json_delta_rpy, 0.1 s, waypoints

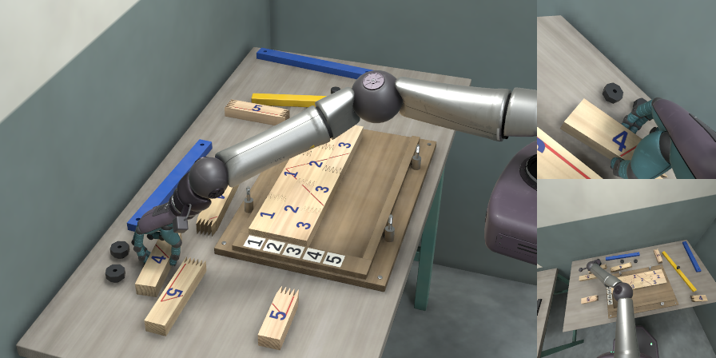R 743 322 13, 0 0 -100, 96 29 0, 36, tips 15 19 124, 23 71 125, 6 71 125, -10 40 64, -21 39 58. Base. Camera -111 1334 1148, 41 -70 -59, -87 -49 -2

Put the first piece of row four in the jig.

{"arm": {"position": {"x": -4.4, "y": -3.5, "z": 33.6}, "rotation": {"roll": 0.0, "pitch": 0.1, "yaw": -0.6}, "grip": 0.22, "thumb": {"thumb_x": 4.0, "thumb_y": 41.0, "thumb_z": -15.0}, "index": {"index_x": -1.7, "index_y": -19.1, "index_z": -5.9}, "middle": {"middle_x": -0.7, "middle_y": -20.0, "middle_z": -7.8}, "ring": {"ring_x": 0.0, "ring_y": -0.2, "ring_z": -4.0}, "little": {"little_x": 1.2, "little_y": 0.0, "little_z": -3.8}}, "base": {"forward": 0.1, "left": -0.1, "turn_left": 0.0}}
